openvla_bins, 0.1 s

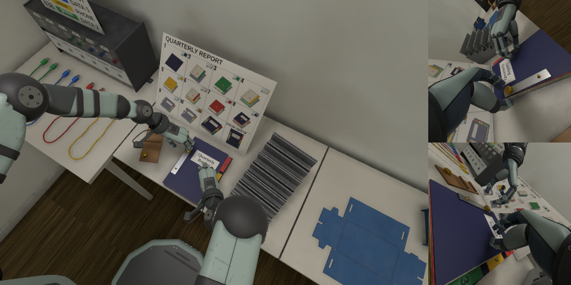R -34 111 825, -7 -3 100, -16 -99 -5, 16, tips 13 26 104, 20 55 106, 5 55 105, -8 33 56. L -117 13 839, 2 43 90, -98 -16 9, 32, tips 13 -17 104, 20 -62 106, 5 -61 105, -9 -34 55. Base. Camera 841, -2 -42 -91

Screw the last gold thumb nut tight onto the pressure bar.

128 128 128 128 128 128 133 128 128 128 128 128 128 128 128 128 128 128 128 122 128 128 128 122 115 103 128 128 128 128 128 128 128 128 128 128 128 129 128 128 128
